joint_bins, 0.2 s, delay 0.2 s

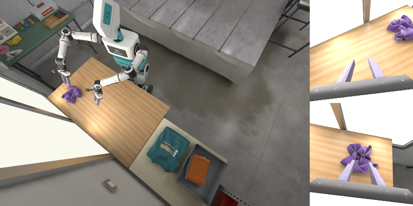R joints 124 65 -129 93 -95 57 40, 588 -447 151, 49 -9 -86, -19 -98 0, 52. L joints 101 7 -107 65 -88 52 29, 654 -51 137, 44 -29 -85, -55 -84 0, 52. Torso joints 319. Base. Camera 819 692 1241, -31 -15 -94, -37 93 -3

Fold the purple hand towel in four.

131 138 128 132 124 133 127 104 127 126 129 126 129 128 126 104 128 128 128 132
